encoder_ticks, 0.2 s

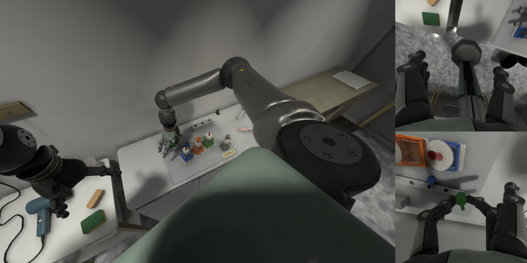R joints 82 36 -109 90 -66 -6 46, 525 -205 123, -1 2 -100, -14 99 2, 16, tips 0 -18 144, 23 86 142, 0 16 146, -23 82 144. L joints 122 33 -107 131 -73 20 -83, 391 125 381, 0 0 -100, 0 -100 0, 126, tips 0 76 145, 23 -74 147, 0 -74 147, -23 -74 147. Torso joints 886. Base. Head -39 53. Camera 113 -47 804, 46 -38 -80, -63 -78 0
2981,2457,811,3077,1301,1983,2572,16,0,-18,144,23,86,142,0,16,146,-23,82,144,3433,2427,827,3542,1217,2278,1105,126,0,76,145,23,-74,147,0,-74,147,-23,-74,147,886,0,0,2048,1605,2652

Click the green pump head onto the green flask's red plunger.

3026,2503,788,3131,1292,2003,2367,1,0,11,129,23,86,142,0,-27,118,-23,82,144,3433,2427,827,3542,1217,2277,1105,126,0,76,145,23,-74,147,0,-74,147,-23,-74,147,886,0,0,2048,1605,2652
